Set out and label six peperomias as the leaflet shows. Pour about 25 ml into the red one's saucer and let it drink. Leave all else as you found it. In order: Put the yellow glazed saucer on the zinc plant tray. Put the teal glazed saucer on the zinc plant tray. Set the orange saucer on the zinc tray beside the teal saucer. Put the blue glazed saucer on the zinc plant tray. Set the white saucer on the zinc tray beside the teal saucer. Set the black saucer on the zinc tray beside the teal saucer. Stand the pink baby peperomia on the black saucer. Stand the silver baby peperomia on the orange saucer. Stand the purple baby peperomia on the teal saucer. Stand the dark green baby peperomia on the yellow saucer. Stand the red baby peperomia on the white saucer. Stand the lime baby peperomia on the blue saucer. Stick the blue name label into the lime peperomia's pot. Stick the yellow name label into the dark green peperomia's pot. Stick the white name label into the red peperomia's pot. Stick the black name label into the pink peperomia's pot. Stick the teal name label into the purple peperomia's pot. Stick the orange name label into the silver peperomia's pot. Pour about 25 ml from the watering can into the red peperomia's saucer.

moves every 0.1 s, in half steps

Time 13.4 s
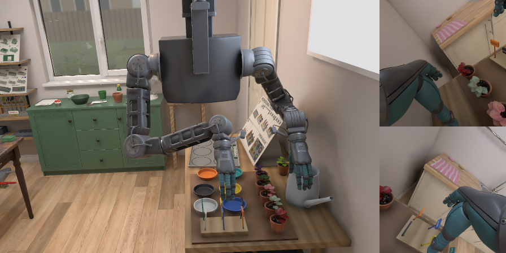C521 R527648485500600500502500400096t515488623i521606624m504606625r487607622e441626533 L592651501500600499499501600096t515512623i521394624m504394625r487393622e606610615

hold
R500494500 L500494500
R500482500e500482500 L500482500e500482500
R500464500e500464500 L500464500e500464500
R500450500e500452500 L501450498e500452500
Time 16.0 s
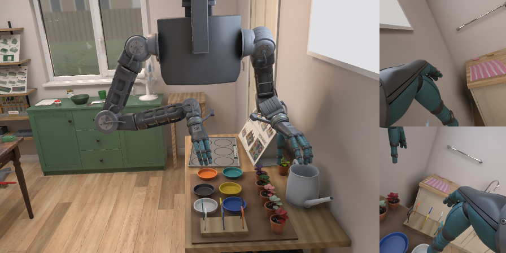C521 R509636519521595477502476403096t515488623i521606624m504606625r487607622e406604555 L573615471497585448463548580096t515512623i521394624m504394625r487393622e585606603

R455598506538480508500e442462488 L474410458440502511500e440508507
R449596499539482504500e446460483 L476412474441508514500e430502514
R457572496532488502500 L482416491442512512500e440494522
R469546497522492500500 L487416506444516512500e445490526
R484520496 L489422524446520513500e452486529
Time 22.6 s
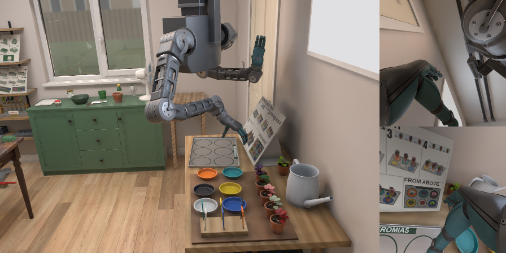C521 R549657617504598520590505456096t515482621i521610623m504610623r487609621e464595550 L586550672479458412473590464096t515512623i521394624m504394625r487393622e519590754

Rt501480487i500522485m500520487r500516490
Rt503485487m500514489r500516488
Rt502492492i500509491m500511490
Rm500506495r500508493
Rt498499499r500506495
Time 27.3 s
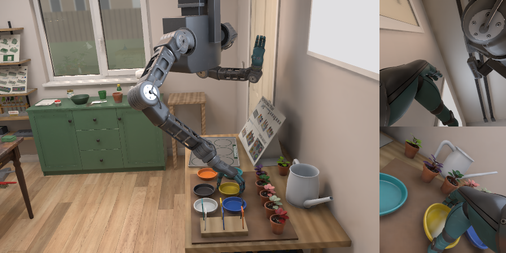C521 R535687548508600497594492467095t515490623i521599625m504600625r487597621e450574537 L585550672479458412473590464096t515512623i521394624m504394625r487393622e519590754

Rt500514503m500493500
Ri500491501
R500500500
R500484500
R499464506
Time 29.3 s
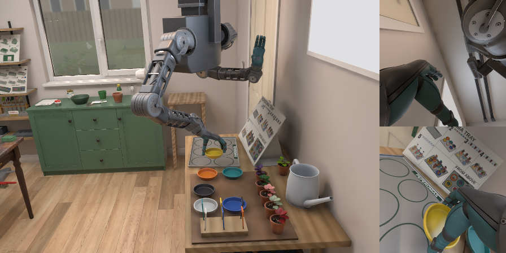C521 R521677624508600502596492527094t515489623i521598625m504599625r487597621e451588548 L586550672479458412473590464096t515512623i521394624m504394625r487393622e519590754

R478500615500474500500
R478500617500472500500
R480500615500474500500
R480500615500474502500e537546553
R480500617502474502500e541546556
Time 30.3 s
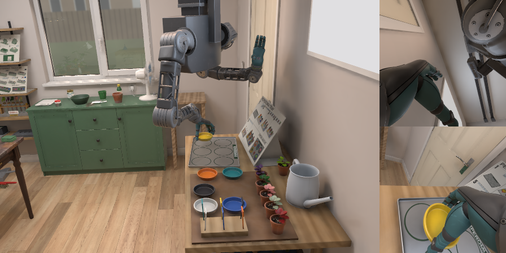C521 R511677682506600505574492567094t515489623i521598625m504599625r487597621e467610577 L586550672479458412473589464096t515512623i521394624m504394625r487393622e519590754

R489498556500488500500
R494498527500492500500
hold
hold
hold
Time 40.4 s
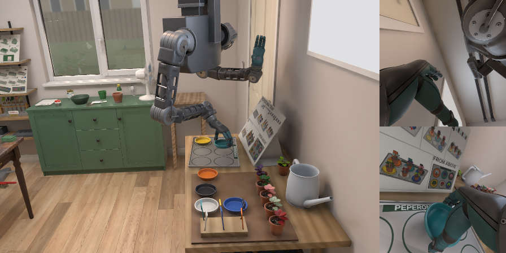C521 R538677652506600494573492432093t515493624i521602625m504600625r487598622e462613600 L586550672479458412473590464096t515512623i521394624m504394625r487393622e519590754

R498498527500504500500t499514502i499493501r501498500
hold
hold
R500500498
hold
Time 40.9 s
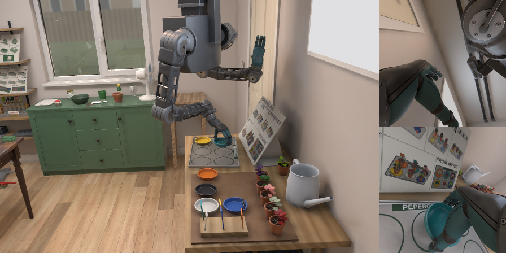C521 R538677655506600494571492431092t515493624i521601625m504600625r488598621e463613603 L586550672479458412473590464096t515512623i521394624m504394625r487393622e519590754

hold
R505512503
R507526507
R507538507
R505542503
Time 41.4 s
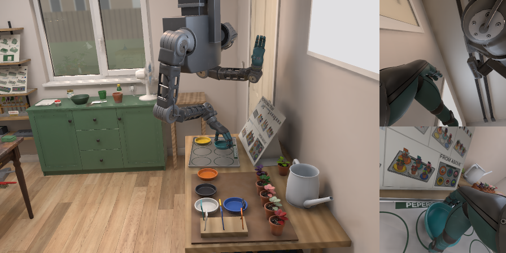C521 R539683656506600494572492431092t514493624i521601625m504600625r488598621e464613605 L586550672479458412473590464096t515512623i521394624m504394625r487393622e519590754

R502536500
R500524500t500510502i499495501m501496500
Rt500503501i500498501m500499501r500499500
R500504500t500499500i500501500m500501500r500501500
Rt500497500i500503500m500503500r500504500
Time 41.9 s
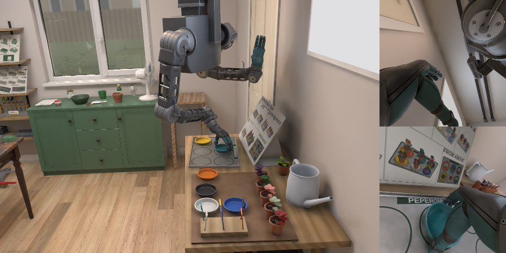C521 R539687656506600494572492431096t514491623i521603625m504601625r488598621e466613606 L585550672479458412473590464096t515512623i521394624m504394625r487393622e519590754

Rt500496499i500504499m500505499r500504500
Rt500493498i500507498m500509498r500510499
Rt501495499i500503499
Rt501498499i500503499m500503500
Rm500499501r500501500
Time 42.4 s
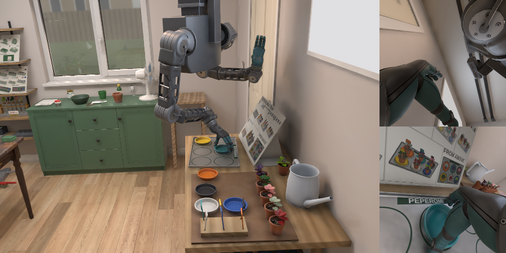C521 R539687656506600494572492431096t515484621i521608623m504610624r488609621e466613606 L586550672479458412473590464096t515512623i521394624m504394625r487393622e519590754

Rt500502501
Ri500499500
hold
hold
R500482500
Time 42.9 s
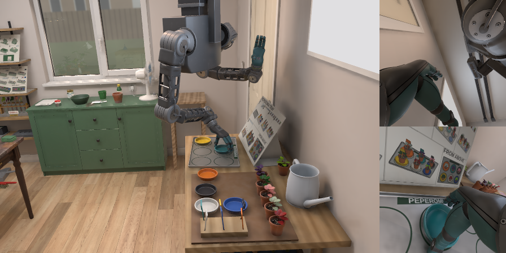C521 R539687656506600494572492431096t515486622i521607623m504608625r488608621e466613606 L586550672479458412473590464096t515512623i521394624m504394625r487393622e519590754

R497462496t500496497i500505497m500505497r500505497
R490446477500492500500t500494497e479498457
R480444451500482500500t500496497
R471460420500474500500i500502499
R463480405500468500500
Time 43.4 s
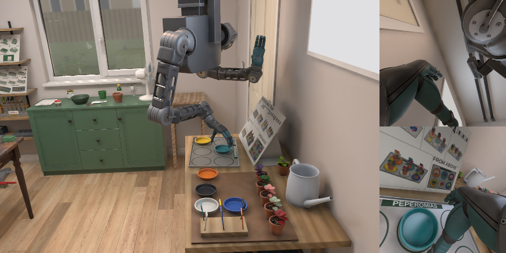C521 R534676645507600495580492441096t515482619i521612621m504613622r487613618e459612592 L585550672479458412473590464096t515512623i521394624m504394625r487393622e519590754

R461490395498464500500e458456365
R461490395498464500500e464442364
R461490395500464500500e467428370
R459492395500464500500e467416378
R459492393500464500500e468406388
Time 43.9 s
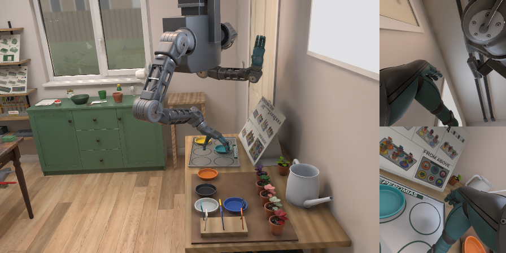C521 R524673618508600497595492469096t515482619i521612620m504613622r487613618e449596559 L585550672479458412473590464096t515512623i521394624m504394625r487393622e519590754

R459492395500464500500
R461490395500464500500
R461492397500464500500
R462492401500466500500
R466492410500470500500
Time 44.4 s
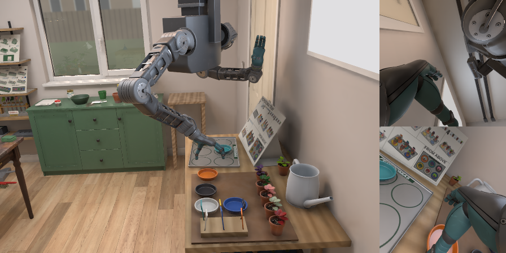C521 R514671592508600499600492500096t515482619i521612620m504613622r487613618e441570539 L586550672479458412473590464096t515512623i521394624m504394625r487393622e519590754

R473494429500476500500
R482496452500484500500
R490498477500492500500
R497500492
hold
hold
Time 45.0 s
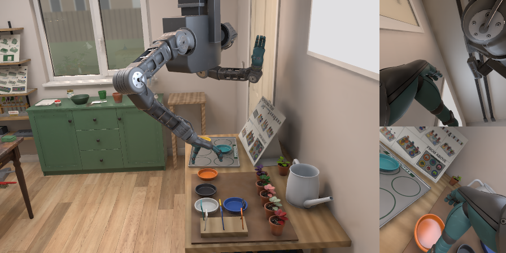C521 R511671584508600500599492510096t515482619i521612620m504613622r487613618e439559535 L585550672479458412473590464096t515512623i521394624m504394625r487393622e519590754

R502518500
R502538498
R502560498
R501568496t500503502i500497502m500496502r500496502e518548513
R502562498t500502501i500499501m500499501
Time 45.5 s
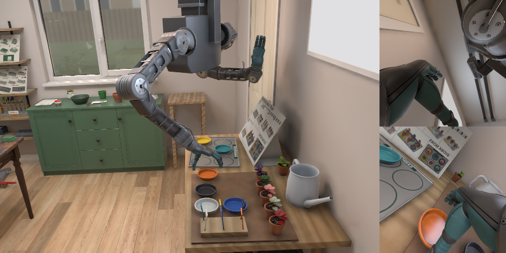C521 R511681583508600500599492510096t515482619i521612621m504612622r488613618e441567538 L585550672479458412473590464096t515512623i521394624m504394625r487393622e519590754

R502544500t500502502i500497502m500497502
R498524500t500502501m500499500r500499501
Rt500507502i500495502m500497501
Rt500501500i500499500m500499500
Rt500503502i500494503m500495502r500494502
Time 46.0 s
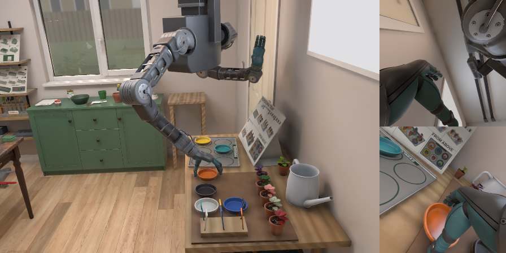C521 R511687583508600500599492510096t515488622i521607623m504609624r488610620e443571539 L586550672479458412473590464096t515512623i521394624m504394625r487393622e519590754

R500500500t500507502i500490502m500489501r500488501
Rt500509502m500489501r500488501
Rt500509502i500493501m500487501r500488500
Ri500498501m500500501r500496500
Rt500512503i500496502m500500501r500499500
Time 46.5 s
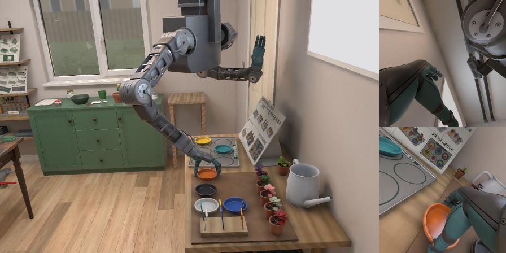C521 R511687583508600500599492510095t515490623i521600625m504599625r487596621e443571539 L586550672479458412473590464096t515512623i521394624m504394625r487393622e519590754

Rt500518503i500494501m500499500r500499500
Ri500492502
Ri500491502m501496500
Rt499514502m501495500r501496501
Rt498513502i499490502
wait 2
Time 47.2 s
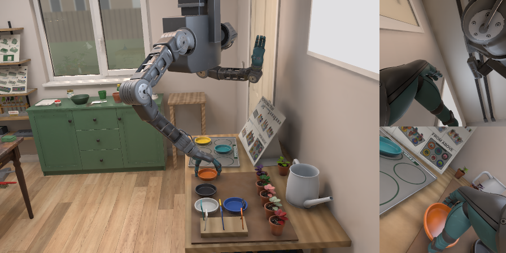C521 R511687583508600500599492510094t515492624i521601625m504601625r488598621e443571539 L586550672479458412473590464096t515512623i521394624m504394625r487393622e519590754

R500480500
R501462508
R512458537
R522468574502498500500
R530480601502496500500
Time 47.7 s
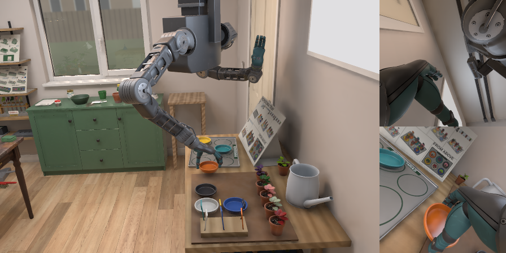C521 R514680593508600501599492511094t515492624i521601625m504601625r488598621e442570539 L586550672479458412473590464096t515512623i521394624m504394625r487393622e519590754

R529490609e528562524
R532496612500498500500e533570531
R534496614500498500500e535574539
R532494614500496500500e534572549
R530496613e535572555
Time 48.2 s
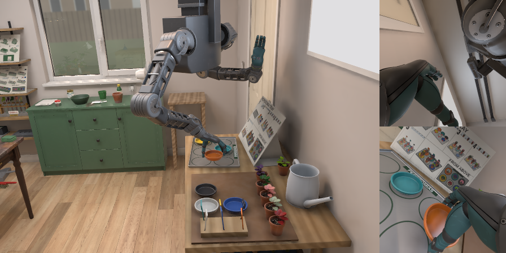C521 R522678621508600501599492513094t515492624i521601625m504601625r488598621e450587547 L585550672479458412473589464096t515512623i521394624m504394625r487393622e519590754

R532496610500496500500
R532496610
R532494612
R530496613500498500500e541558579
R532496612500496500500e545552580
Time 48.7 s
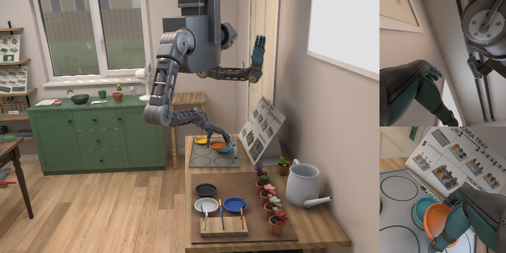C521 R530677650508600501598492515094t515492624i521601625m504601625r488598621e459604565 L585550672479458412473589464096t515512623i521394624m504394625r487393622e519590754

R534496610e546546584
R532498612e541540591
R532498610500498500500e541532595
R531500606500496500500e539524593
R527502597t500514502m500496500r501497500e536518585
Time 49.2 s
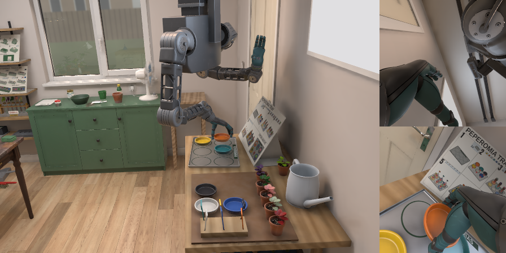C521 R538677677508600500598492518094t515492624i521601625m504601625r488598621e470613589 L586550672479458412473589464096t515512623i521394624m504394625r487393622e519590754

R520502578502498500500e529510568
R512500553
R506500525
R503500508
hold
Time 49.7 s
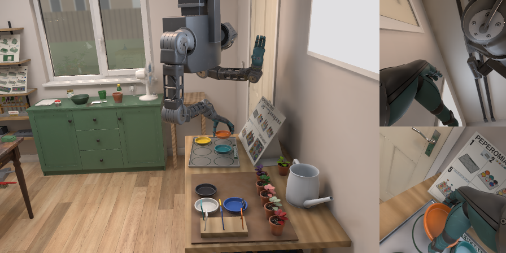C521 R541677687508600501598492518093t515492624i521601625m504601625r488598621e475614599 L586550672479458412473590464096t515512623i521394624m504394625r487393622e519590754

hold
hold
hold
R498512498
R496528499
R496540499
